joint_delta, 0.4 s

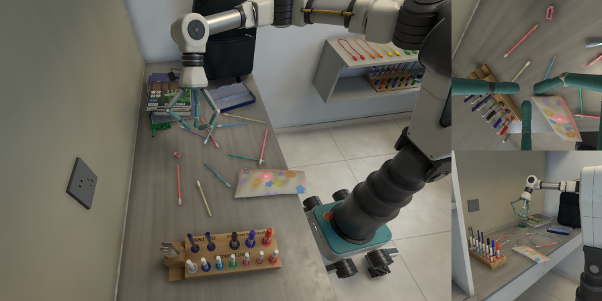R joints 75 60 -69 82 -76 75 -1, 619 -242 162, 15 47 -87, -93 -24 -28, 23, tips 0 -18 168, 15 9 167, -16 9 167. Torso joints 308. Base. Camera 621 250 697, -12 -60 -79, -97 23 -3

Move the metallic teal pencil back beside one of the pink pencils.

R512505444531323561127501t500500500i500500500m500500501 B500500500
